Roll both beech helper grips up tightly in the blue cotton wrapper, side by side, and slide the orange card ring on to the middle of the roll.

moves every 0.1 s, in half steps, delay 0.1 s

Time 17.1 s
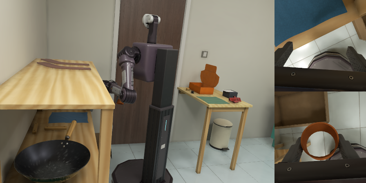C515 R477662748476593528595517526066e557582770 L434652659469595501526508596110e500598586

L477498472500492500460
L457498451498488499460
L438496431497482501500
L426496420497478501500
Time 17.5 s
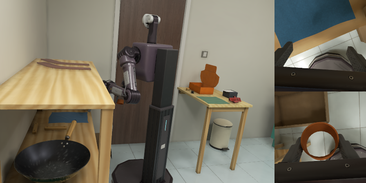C515 R477662748476593528595517526066e557582770 L428652653470595499521508597110e508600592

L421496412497476501460
L423496406499474502500
L425494403499476502500
L434492399500476500500
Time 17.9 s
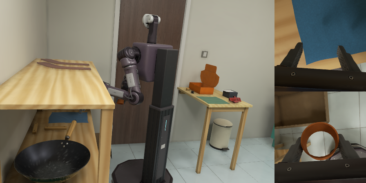C515 R477662748476593528595517526066e557582770 L412652634471595492504509600070e512608611

L442490394504476498500
L452488391506478497500
L460488391507480495500
L468486393509480493500
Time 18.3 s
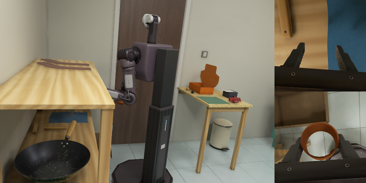C515 R477662748476593528595517526066e557582770 L399651612475596491487506599062e501613626

L473486403509482493500
L481490429506488494500
L489492456502492497500
L496494479
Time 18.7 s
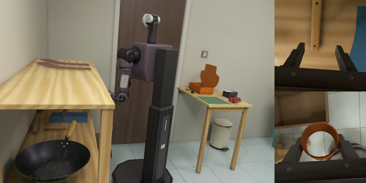C515 R477662748476593528595516526066e557582770 L393649592481598495475500597062e485613627

hold
hold
hold
L495516497
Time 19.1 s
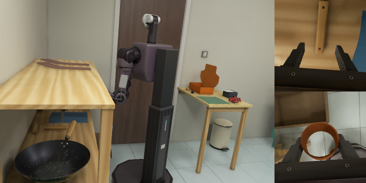C515 R477662748476593528595517526066e557582770 L392648589482598494473501596062e483613626

L487538495
L480554495502500501500
L475562495
L480556495502502501500
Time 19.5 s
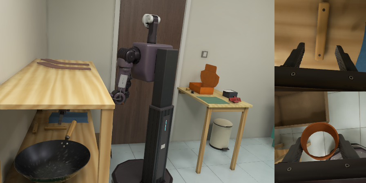C515 R477662748476593528595516526066e557582770 L389656588482598495473500596062e480613628

L486542496
L495522497
hold
hold
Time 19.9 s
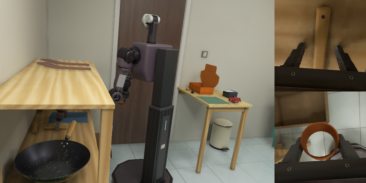C515 R477662748476593528595516526066e557582770 L385666587481598496474499597062e476612630

L502498501500500500460
L502498501500500500460
L503498499500500500460
L503498499500500500460
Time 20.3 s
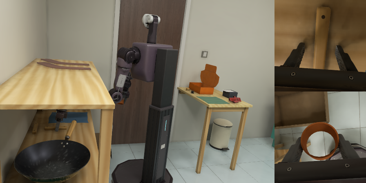C515 R477662748476593528595516526066e557582770 L385666587481598496474499597059e476612630

L503498499500500500466
hold
hold
hold
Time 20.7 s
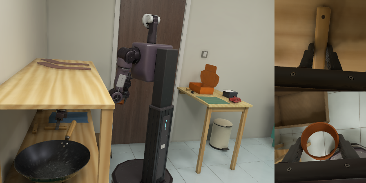C515 R477662748476593528595516526066e557582770 L385666587482598496474499597024e476612630

hold
hold
hold
L502496501
hold
L503496499
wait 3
L504480500
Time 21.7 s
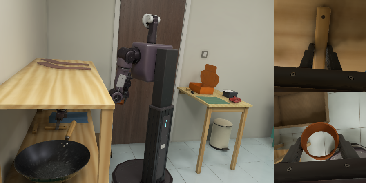C515 R477662748476593528595516526066e557582770 L385666587482598496474499597023e476612630

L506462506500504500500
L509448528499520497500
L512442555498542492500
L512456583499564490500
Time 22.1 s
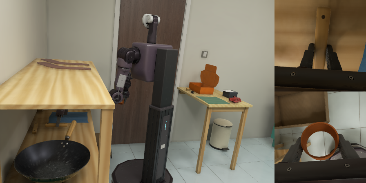C515 R477662748476593528595516526066e557582770 L386659590482598497480500598023e478612629

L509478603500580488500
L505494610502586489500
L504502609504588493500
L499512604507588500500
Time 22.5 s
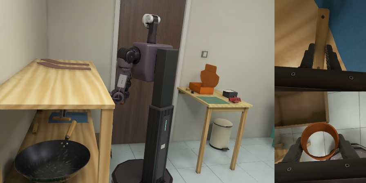C515 R477662748476593528595516526066e557582770 L388653611490599503537500593010e480613631

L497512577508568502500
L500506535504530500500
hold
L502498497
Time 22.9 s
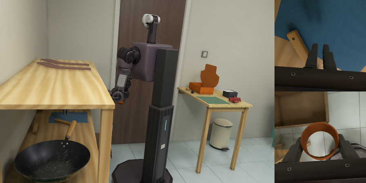C515 R477662748476593528595517526066e557582770 L387655627495599511575497566010e479612638

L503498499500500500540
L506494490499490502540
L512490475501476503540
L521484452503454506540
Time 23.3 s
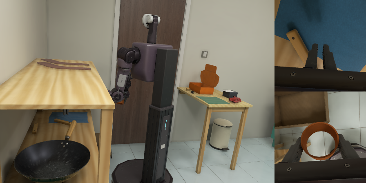C515 R477662748476593528595516526066e557582770 L388655626494599511574497568010e479612638

L529480434505436512540
L527480437505442512540
L521486457502462508528
L511492477500480504500
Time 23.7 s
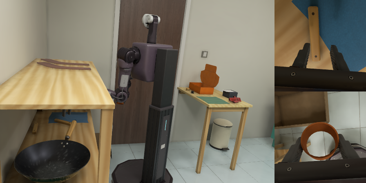C515 R477662748476593528595517526066e557582770 L393651614483598509542498591048e486613640

hold
hold
L502500501500500500500
hold
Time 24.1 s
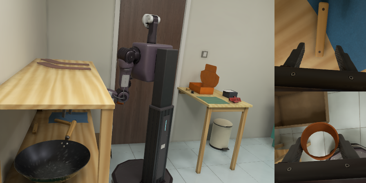C515 R477662748476593528595516526066e557582770 L394651611480598508533499594062e487613640

hold
L503498499
hold
L500502500
L494516503
L487534506
L482548508
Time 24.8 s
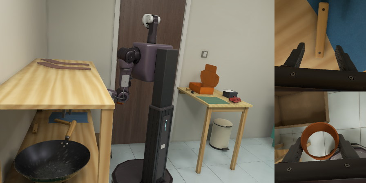C515 R477662748476593528595517526066e557582770 L393653611480598508533499594062e487613640

L482552508
L484544507
L488528505
L495512501
